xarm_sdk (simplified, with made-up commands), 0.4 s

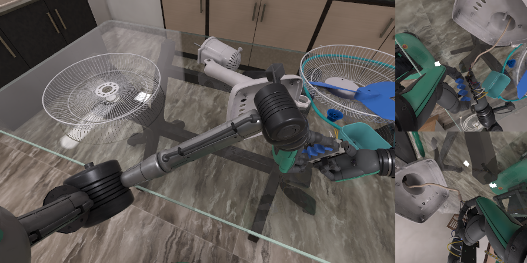R 459 -181 132, 9 95 29, 5 29 -96, 0, tips 18 37 107, 21 52 109, 7 45 62, -10 43 56, -22 42 50. L 417 -177 170, 22 -90 -39, -13 -42 90, 59, tips 15 -9 124, 23 -82 126, 6 -85 126, -10 -43 56, -22 -41 51. Camera 128 16 542, 62 14 -77, 20 -98 -2
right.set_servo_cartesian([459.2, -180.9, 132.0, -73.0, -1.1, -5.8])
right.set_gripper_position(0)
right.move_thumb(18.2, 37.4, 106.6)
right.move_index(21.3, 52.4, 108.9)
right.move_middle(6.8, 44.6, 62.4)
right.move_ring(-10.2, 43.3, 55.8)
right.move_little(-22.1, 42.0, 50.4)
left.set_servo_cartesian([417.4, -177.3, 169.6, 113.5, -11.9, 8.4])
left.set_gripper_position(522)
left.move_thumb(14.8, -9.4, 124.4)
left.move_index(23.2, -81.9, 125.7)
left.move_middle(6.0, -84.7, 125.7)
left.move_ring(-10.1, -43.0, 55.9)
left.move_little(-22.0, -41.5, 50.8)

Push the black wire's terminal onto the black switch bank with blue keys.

right.set_servo_cartesian([453.0, -182.9, 133.4, -73.0, -1.1, -5.7])
right.move_thumb(19.7, 45.5, 101.8)
right.move_index(20.8, 44.9, 104.0)
right.move_ring(-10.5, 42.7, 56.0)
right.move_little(-21.5, 41.6, 50.7)
left.set_servo_cartesian([417.6, -177.2, 169.6, 113.4, -11.9, 8.4])
left.set_gripper_position(392)
left.move_thumb(19.5, -54.3, 112.4)
left.move_index(21.4, -55.6, 120.3)
left.move_middle(5.9, -59.5, 118.6)
left.move_ring(-10.2, -43.2, 55.8)
left.move_little(-21.7, -41.5, 50.7)
